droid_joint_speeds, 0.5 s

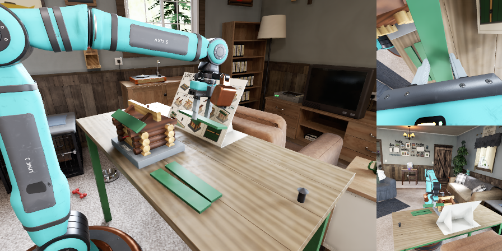R joints 11 -4 104 -1 92 85, 553 -103 165, -21 2 -98, 97 -10 -21, 44. Camera 77 -614 405, 59 72 -37, 77 -64 -2

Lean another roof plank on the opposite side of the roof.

[-0.43, 0.02, -0.04, 0.10, 0.36, 0.32, 0.64]
